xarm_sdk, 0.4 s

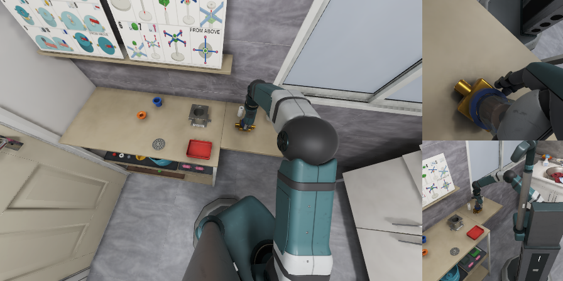R 377 538 86, 39 46 -80, -52 -61 -60, 96, tips 14 -24 118, 23 113 121, 4 115 124. Base. Head 61 64. Camera -30 228 739, 21 39 -90, 88 -48 0
arm.set_servo_cartesian([377.2, 538.2, 86.3, -143.0, 0.0, -40.4])
arm.set_gripper_position(850)
arm.move_thumb(14.0, -23.8, 118.1)
arm.move_index(22.6, 112.9, 121.3)
arm.move_middle(3.6, 114.7, 124.2)
base.move(0.0, 0.0, 0.0)
head.move(61.5, 63.8)

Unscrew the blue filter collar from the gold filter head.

arm.set_servo_cartesian([376.4, 535.6, 91.4, -143.0, 0.0, -47.2])
arm.move_thumb(14.0, -23.5, 118.6)
arm.move_index(21.8, 113.3, 121.1)
arm.move_middle(3.0, 115.1, 124.4)
